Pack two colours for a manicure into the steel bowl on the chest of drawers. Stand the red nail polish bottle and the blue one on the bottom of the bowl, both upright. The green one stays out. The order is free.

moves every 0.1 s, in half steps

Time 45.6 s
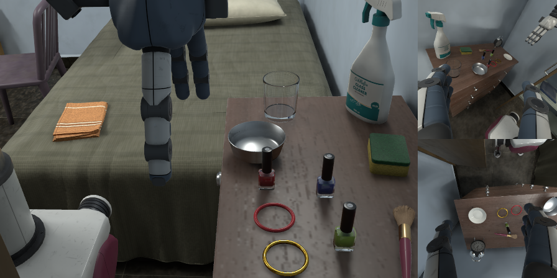C533 R488554340500600500507500600126t500425645i523574647m500574647r477574647e430445362 L470552479558539429432475431126t500576645i523426647m500426647r477426647e442451507

Rt500501500i500499500m500499500r500499500
R502508506499510502500t500509500i500491500m500491500r500491500
R503518518497524505500t500512500i500488500m500488500r500488500
R503526526496534507500t500511499i500489499m500489499r500489499
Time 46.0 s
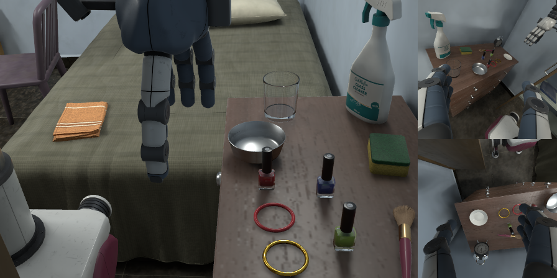C533 R488555342498600499515501599116t500432646i523565647m500565647r477565647e432447365 L469552479558539429432475431126t500576645i523426647m500426647r477426647e442451507

R504528530496538507500t500508499i500490499m500490499r500490499
R506526528498538509500t500507500i500489500m500489500r500489500
R505526526498538509500t500506500i500488500m500488500r500488500
R506526528500538508500t500507500i500488500m500488500r500488500
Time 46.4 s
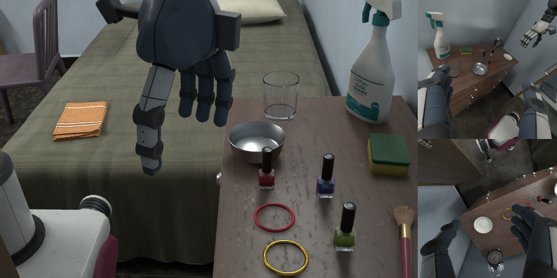C533 R489561347491600498542505591093t500441645i523552647m500552647r477552647e437453372 L469552479558539429432475431126t500576645i523426647m500426647r477426647e442451507

R506526529502538508500t500507500i500488500m500488500r500488500
R506524528503538510500t500508499i500488500m500488500r500488500
R508524527505536509500t500509499i500488500m500488500r500488500
R508524529506536507500t500510500i500488500m500488500r500488500e517530510
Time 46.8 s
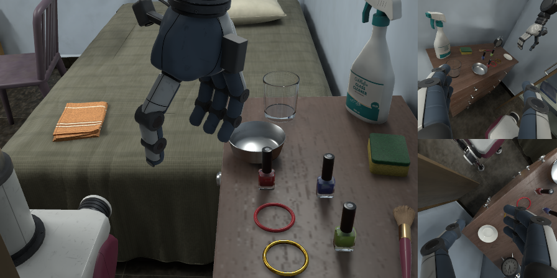C533 R491567355484599505567507573068t500450645i523536647m500536647r477536647e441460376 L470552479558539429432475431126t500576645i523426647m500426647r477426647e442451507

R508524529506538507500t500511500i500495500m500495500r500495500e515528508
R509522531508538506500t500511500i500495500m500495500r500495500e513526503
R509522531507536504500t500511500i500497500m500497500r500497500
R508520529507536504500t500512500
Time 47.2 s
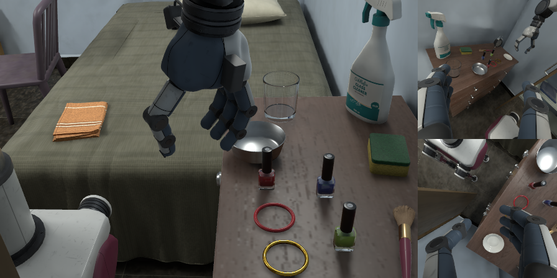C533 R492571361483598513583508555052t500461645i523531647m500531647r477531647e444465377 L470552479558539429432475431126t500576645i523426647m500426647r477426647e442451507

R508520529509538504500t500504500i500497500m500497500r500497500
R511520530511538503500t500513497i500492498m500492498r500492498
R511520530511538501500t500503500i500498500m500498500r500498500
R511518530509538502500t500512497i500495499m500495499r500495499
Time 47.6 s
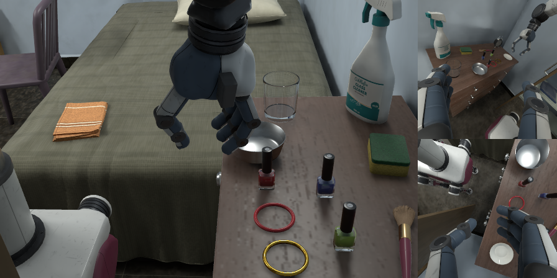C533 R495576368486596525596507527037t500471644i523526646m500526646r477526646e446469375 L470552479558539429432475431126t500576645i523426647m500426647r477426647e442451507

R509516531508538500500t500499501i500504501m500504501r500504501
R511516530510536499500
R510514528510536497500
R511514530508538498500t500497501e500500506
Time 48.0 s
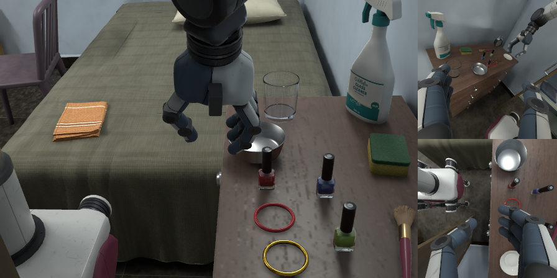C533 R497579375495594534600505500040t500471645i523529647m500529647r477529647e446470375 L470552479558539429432475431126t500576645i523426647m500426647r477426647e442451507

R511514530508538498500e499500511
R512514530507538496500
R512514530507538496500
R512512530505538495500
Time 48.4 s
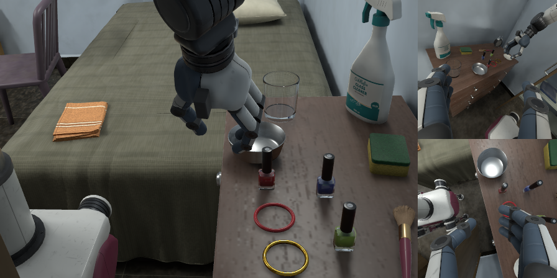C533 R500582381507592539596504472042t500470645i523529647m500529647r477529647e446469376 L470552479558539429432475431126t500576645i523426647m500426647r477426647e442451507

R512512530505538495500
R515512531503538495500
R514512529503538495500
R514512527503538495500
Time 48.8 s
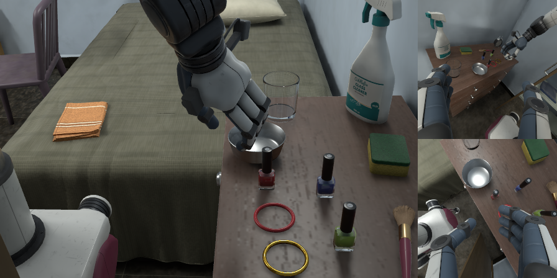C533 R503585388521591537584502446042t500470645i523529647m500529647r477529647e445468378 L470552479558539429432475431126t500576645i523426647m500426647r477426647e442451507

R514514527503538495500e498500515
R516514529501538496500e499502519
R516516527499538496500e500502508
R515516525497538497500e502504493
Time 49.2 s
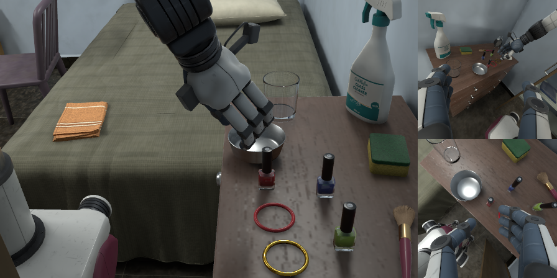C533 R507588393533590529566500425042t500470645i523529647m500529647r477529647e445468381 L470552479558539429432475431126t500576645i523426647m500426647r477426647e442451507

R517518522497538497500e504508491
R519518522496538495500e506514498
R520520519497538497500e507518510
R517524516498530499500e508524514
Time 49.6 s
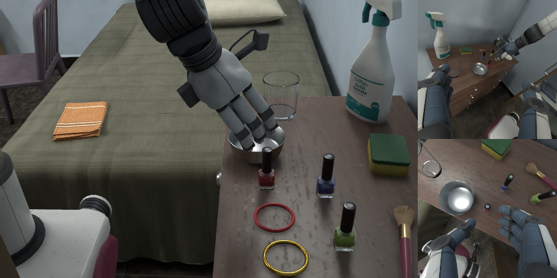C533 R510592397542589516543496410042t500470645i523529647m500529647r477529647e446471381 L469552479558539429432475431126t500576645i523426647m500426647r477426647e442451507

R518528514e510532507
R514522506498504501500e509528502
R509510502e504512499
Re501502502
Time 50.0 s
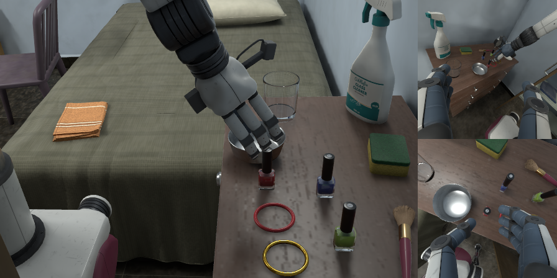C533 R513596399542590513539495408042t500470645i523529647m500529647r477529647e448476381 L470552479558539429432475431126t500576645i523426647m500426647r477426647e442451507

hold
Rt500501500i500499500m500499500r500499500
R504510501t500502500e510518462
R511524503t500505499i500498500m500498500r500498500e514534438
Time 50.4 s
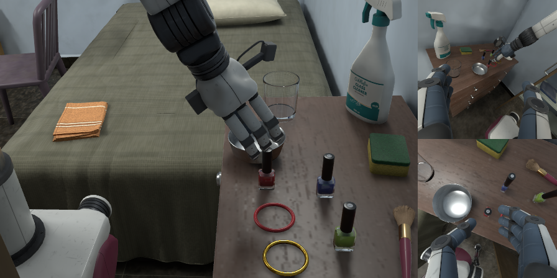C533 R513598399542590513539495408040t500471645i523528647m500528647r477528647e448477378 L469552480558539429432475431126t500576645i523426647m500426647r477426647e442451507

R517536501t500505500i500495500m500495500r500495500e517552450
R520544505t500506500i500494500m500494500r500494500e513556473
R521540507t500511500i500488500m500488500r500488500e510552485
R516532506500500500500t500502500i500499500m500499500r500499500e507544490
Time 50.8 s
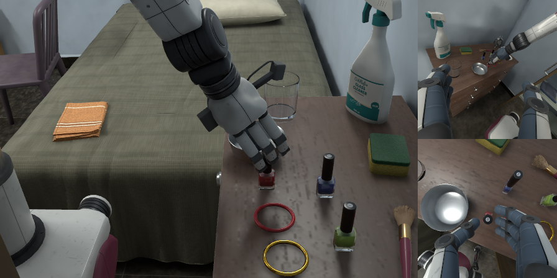C533 R517606400542590513539495408024t500479645i523520647m500520647r477520647e451488371 L470552479558539429432475431126t500576645i523426647m500426647r477426647e442451507

R511520501t500505498i500498499m500498499r500498499e504528493
Rt500505500i500495500m500495500r500495500e500508500
R502500499t500503500i500497500m500497500r500497500
Rt500503500i500497500m500497500r500497500
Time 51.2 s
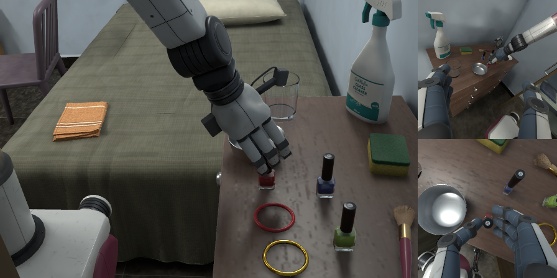C533 R518608400542590513539495408018t500482645i523517647m500517647r477517647e452492370 L470552479558539429432475431126t500576645i523426647m500426647r477426647e442451507

Rt500499500
Rt500503499i500498499m500498499r500498499
Rt500502500i500497500m500497500r500497500
Ri500499500m500499500r500499500
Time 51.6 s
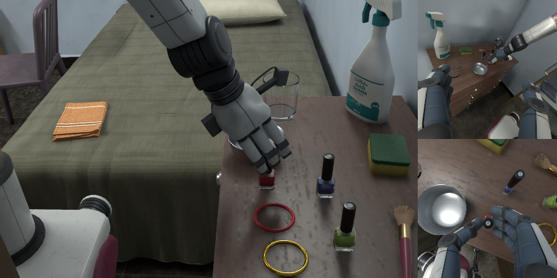C533 R518608400542590513539495408016t500483644i523515646m500516647r477515646e452492370 L470552479558539429432475431126t500576645i523426647m500426647r477426647e442451507

Rt500503500i500499500m500498500r500499500
R500488500t500504499i500499500m500497499r500499500
R501472502
R500452508i500498500r500498500
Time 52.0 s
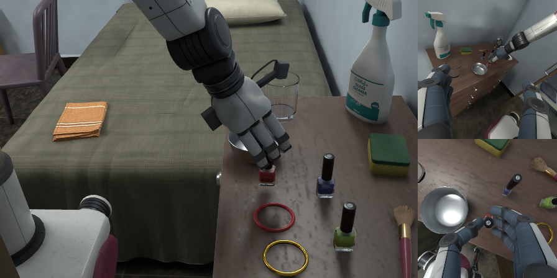C533 R518604400542590513539495408014t500484644i523514646m500516647r477514646e452489369 L470552479558539429432475431126t500576645i523426647m500426647r477426647e442451507

R500434516m500496499
R500430535500498500500
R500438558500496500500
R501460577t500503499e497484534
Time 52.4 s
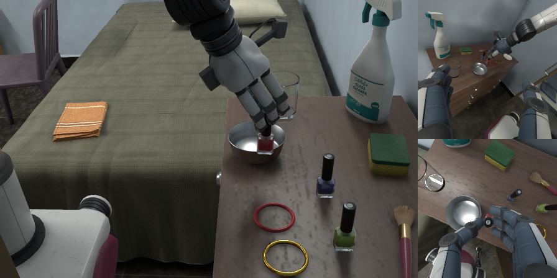C533 R518590410542590514541495409014t500484644i523513646m500516647r477513646e450481368 L469552479558539429432475431126t500576645i523426647m500426647r477426647e442451507

R500488587501498502500e503508555
R499510585e503522555
R500520573500498500500
R499520554
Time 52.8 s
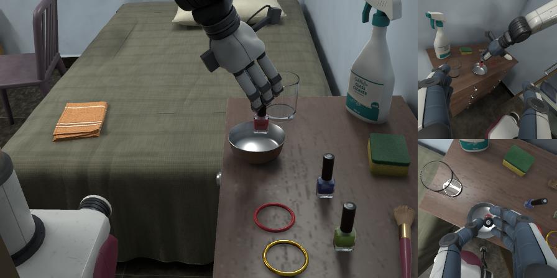C533 R518592426541590514542495409014t500485644i523513646m500517647r477513646e450484379 L470552479558539429432475431126t500576645i523426647m500426647r477426647e442451507

R499520540
R501512525
R501506510
hold
